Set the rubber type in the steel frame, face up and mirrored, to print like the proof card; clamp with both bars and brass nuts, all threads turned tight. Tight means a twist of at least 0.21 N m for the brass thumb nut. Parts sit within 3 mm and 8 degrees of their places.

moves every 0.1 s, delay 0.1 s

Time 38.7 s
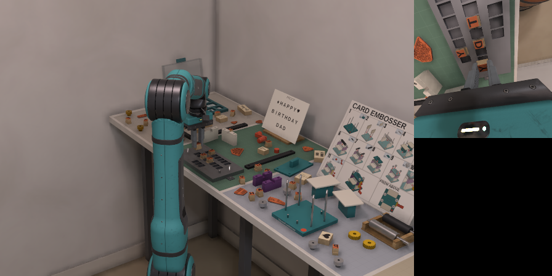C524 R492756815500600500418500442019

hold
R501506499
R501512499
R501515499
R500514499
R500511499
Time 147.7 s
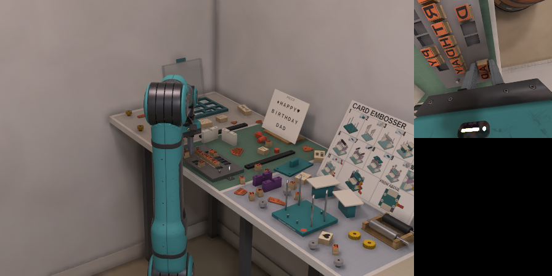C524 R481762808500600500418500443028

hold
R500495499
R500493499
hold
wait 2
R500498499
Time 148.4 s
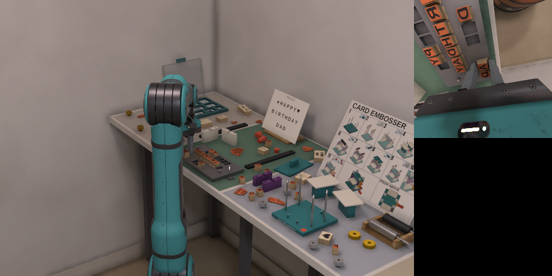C524 R481760808500600500418500443028

hold
hold
hold
R500500499
R500502499
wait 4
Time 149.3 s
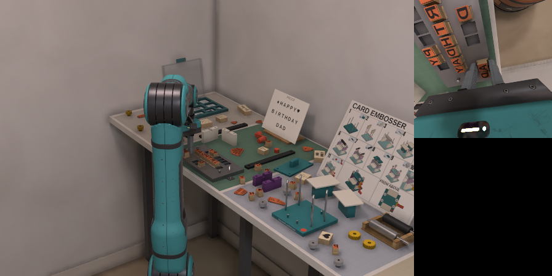C524 R481761808500600500418500443028

R500499499500501500473
hold
hold
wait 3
R501483498
R503467496
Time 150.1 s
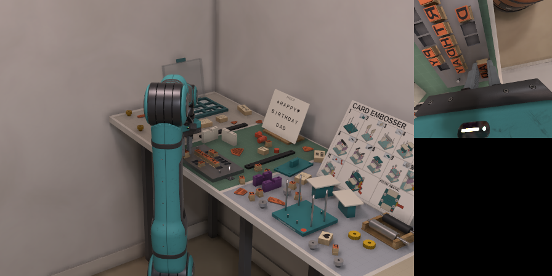C524 R481761808500600500418500443019

R512454486
R522454474500499500500
R530476464
R533503461
R525523470
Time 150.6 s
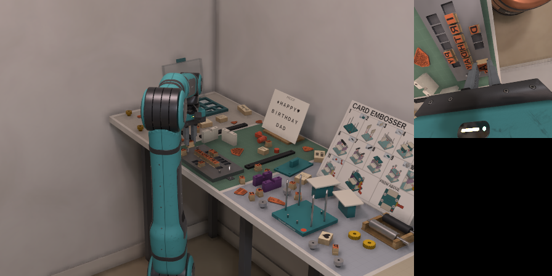C524 R487747802500600500418500443019

R515529482
R506521492
hold
hold
hold
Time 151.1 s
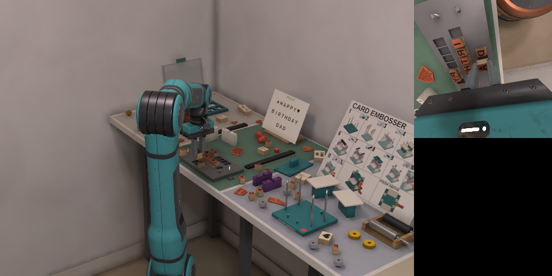C524 R494756795500600500418500443019

hold
R500506499
R499513500
R499516500
R499515500
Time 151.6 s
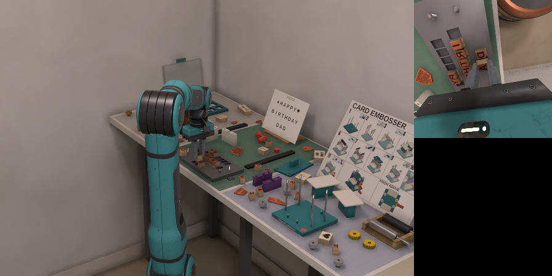C524 R494758795500600500418500443019

R500512499
R500510499
R500507499
hold
hold
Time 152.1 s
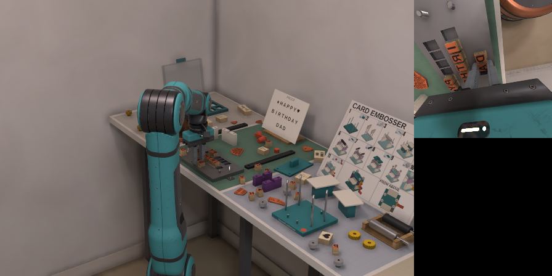C524 R494763795500600500418500443019

hold
R500499499500500500510
R500499499500500500508
hold
hold
hold
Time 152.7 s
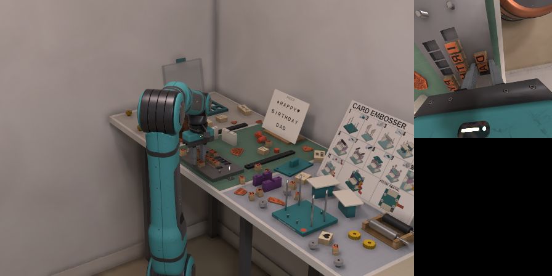C524 R494763795500600500418500443027

hold
R499482501
R496466505500501500500
R487455520500506500500
R476456537500511500500
R466469554500517500500
R459483565500521500500
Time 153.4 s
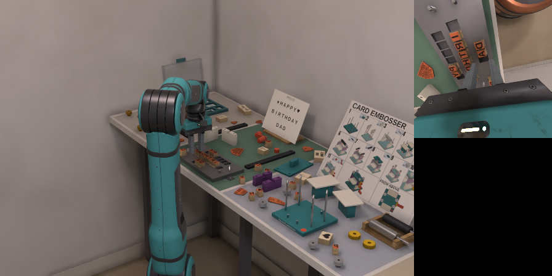C524 R490752800500600500415500447027

R455493570500525500500
R453498572501527500500
R453499572501528500500
R453500572501528501500
R454500573501527501500
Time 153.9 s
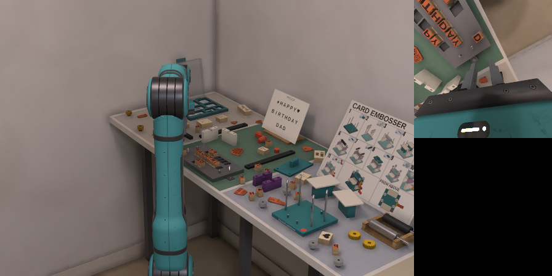C524 R473748827501600500403501478027

R454500572501526501500
R455501571501524500500
R457504567500521500500
R466510553500516500500
R476515536501510500500
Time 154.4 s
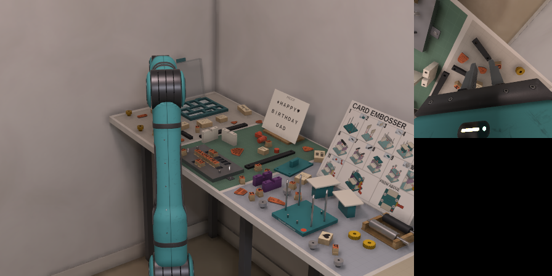C524 R455748856500600500401501513027

R487512518501506501500
R494506507
hold
hold
hold
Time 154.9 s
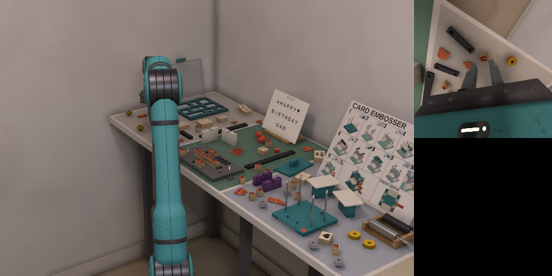C524 R448753866500600500403500523027

hold
hold
hold
hold
R501498498
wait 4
R500509499
R500520499
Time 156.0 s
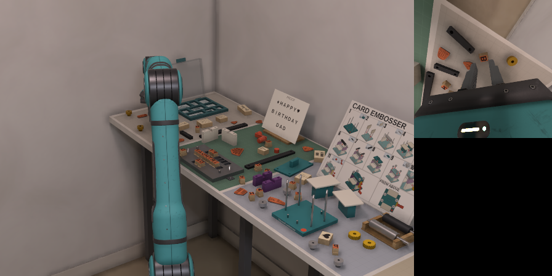C524 R449753866500600500403500523027

R500527499
R500526499
R500521499
R501517499
R501511499
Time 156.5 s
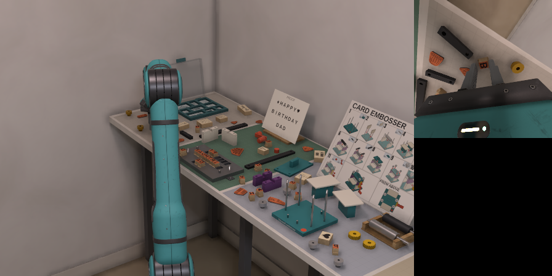C524 R449762866500600500403500523027

hold
hold
hold
hold
R500498499500500500473
hold
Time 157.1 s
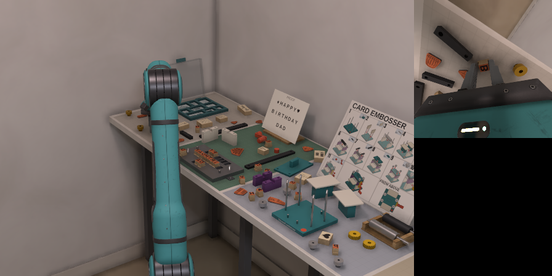C524 R449765866500600500403500523027

hold
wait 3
R500482499
R501464497500499500500
R509446487500497500500
R519441475500494500500
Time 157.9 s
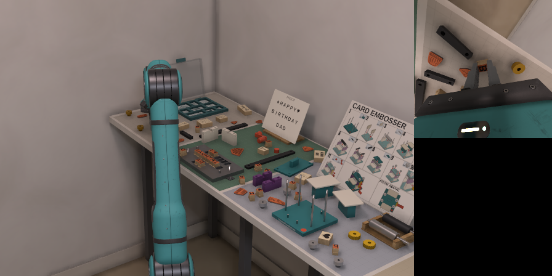C524 R449761866500600500403500522019

R533453458500490500500
R543471445500486500500
R550487436500483500500
R553494433500481499500
R554497432500479499500
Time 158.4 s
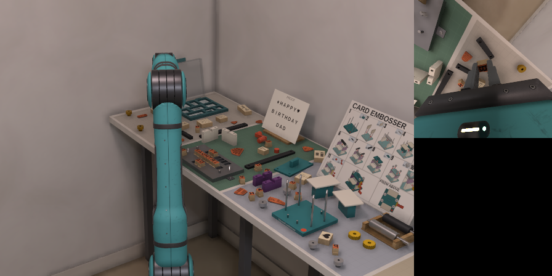C524 R461745850499600500400499508019

R554498431500478499500
R553499431500477500500
R553499431500477500500
R553499431500477500500
R554499431499477499500
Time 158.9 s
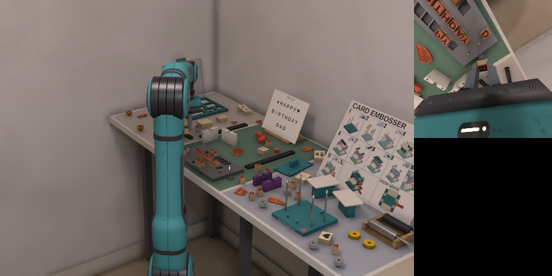C524 R483744823499600501403500478019

R554499431499479499500
R554501432499480499500
R550510436500483499500
R545521443500485499500
R532529460500490499500
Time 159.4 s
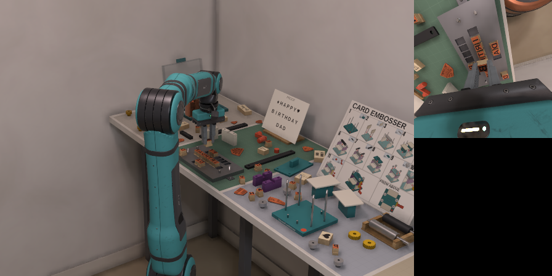C524 R505745796499600500413500450019

R519531476499494499500
R508523490
R503513496
hold
hold
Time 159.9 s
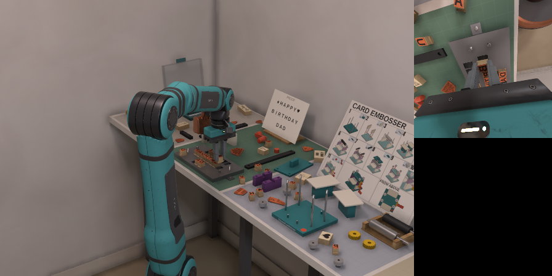C524 R513755786500600500418500442019

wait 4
R499499500
hold
hold
hold
R500506499
R500513498
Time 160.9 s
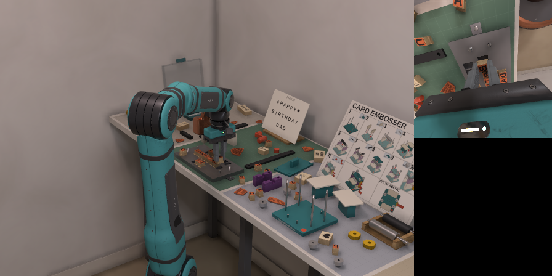C524 R513756786500600500418500442019

R500516498
R500515499
R500512499
R499510499
hold
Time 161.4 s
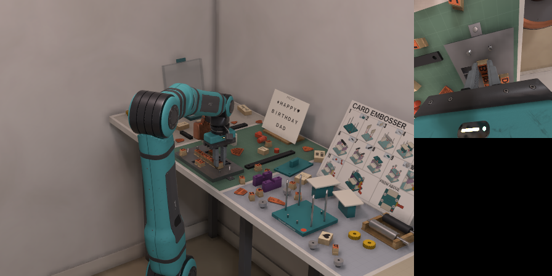C524 R513761786500600500418500442019

R500504499
hold
hold
hold
R499499499500500500510
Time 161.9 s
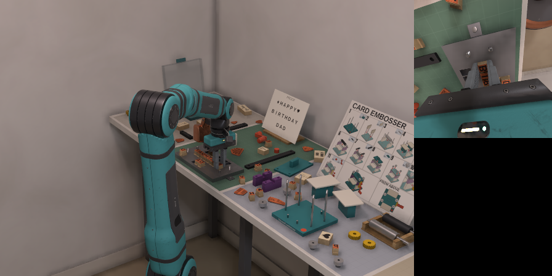C524 R513763786500600500418500442019

R499499499500500500508
hold
hold
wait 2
R499482500
R495466503
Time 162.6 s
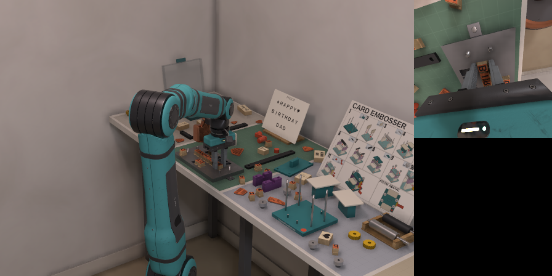C524 R513763786500600500418500442027

R482455514
R466456525500500500497
R450469537
R440483544500499500500
R436493548
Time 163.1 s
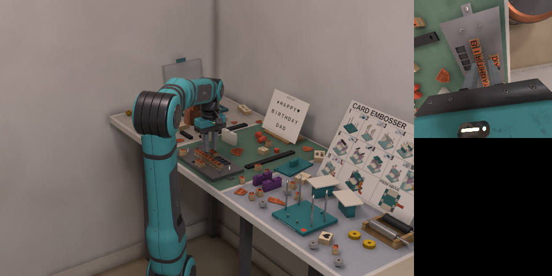C524 R502749794501600500418500442024

R437498546
R447501539
R460503528
R476503517
R488502508
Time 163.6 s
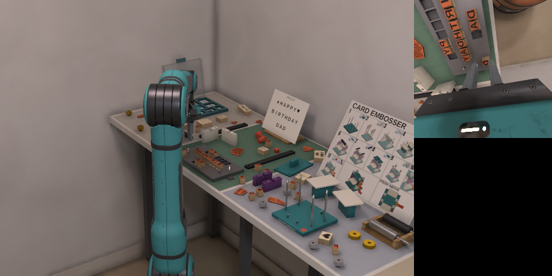C524 R481748810501600499419501442024

R496500502501500501500
hold
hold
R500499499
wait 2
R499510500
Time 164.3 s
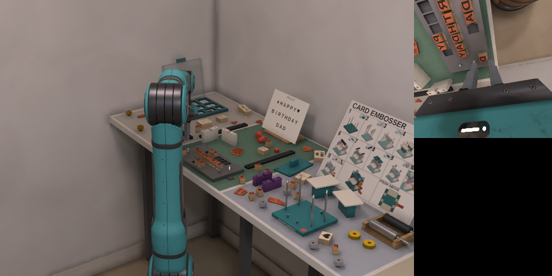C524 R479749812500600500419500442024

R499520501
R499527501
R500526500
R500522499
R500517499
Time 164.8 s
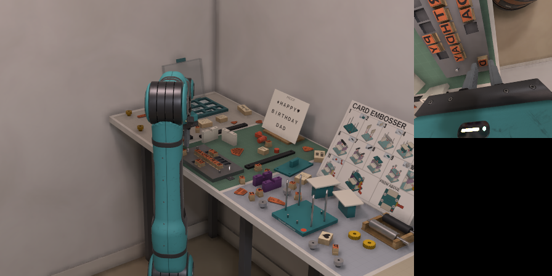C524 R479757812500600500419500442024

R500511498
R500505499
hold
hold
hold
R500499499500500500476
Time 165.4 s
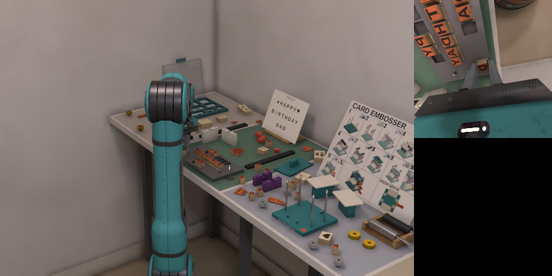C524 R479761812500600500419500442024

hold
hold
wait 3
R500483498
R502467496
R512454486
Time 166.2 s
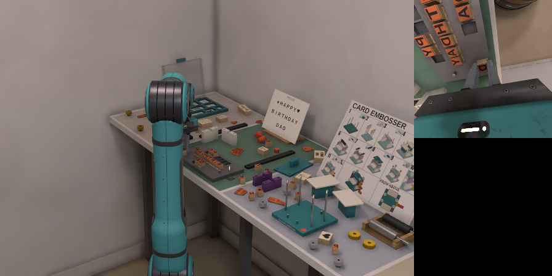C524 R479760812500600500419500442019

R522454474
R531477465500501500500
R532503462
R525523471
R515528482
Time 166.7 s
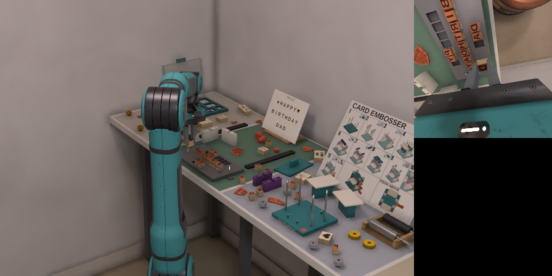C524 R487748803500600501418500442019

R506521492
hold
hold
hold
hold
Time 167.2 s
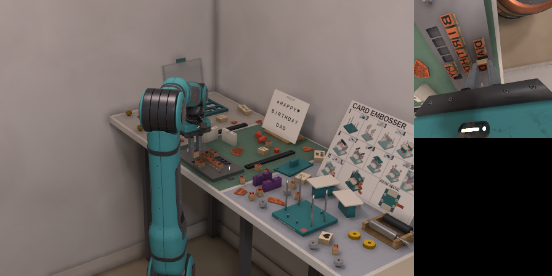C524 R491756799500600500418500442019

R500506499
R500512499
R500515499
R500514499
R500512499
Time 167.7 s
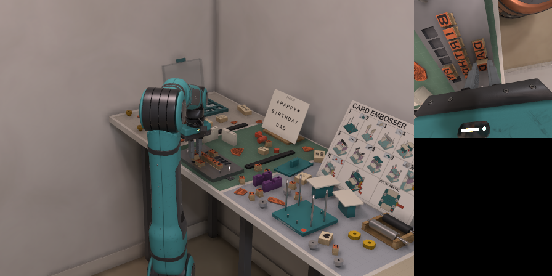C524 R491760799500600500418500442019

R500510499
R500506499
R500503499
hold
hold
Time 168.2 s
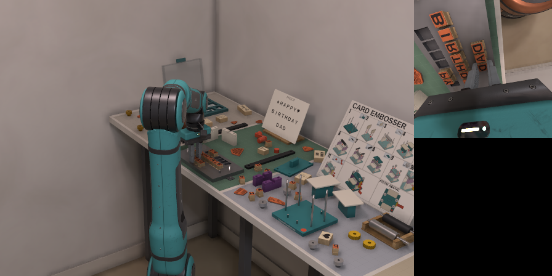C524 R491763799500600500418500442019

hold
R500499499500500500510
R500499499500500500508
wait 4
R501483498
R504467495500503500500
